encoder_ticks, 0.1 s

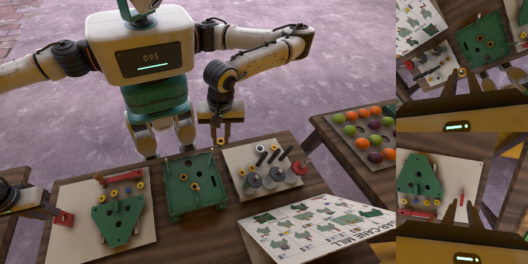R joints 86 80 -94 101 -92 82 -153, 408 -453 119, 0 0 -100, -10 -100 0, 30. L joints 106 37 -92 114 99 -96 54, 407 151 252, 8 11 -99, -38 -92 -13, 27. Torso joints 386. Base. Camera 688 -46 760, -54 22 -81, 35 94 2
3028,2959,973,3200,998,2979,308,30,3249,2468,999,3343,3170,951,2658,27,386,0,0,2048

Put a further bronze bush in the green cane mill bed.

3028,2959,973,3200,999,2979,308,30,3265,2347,992,3277,3175,951,2673,0,386,0,0,2048
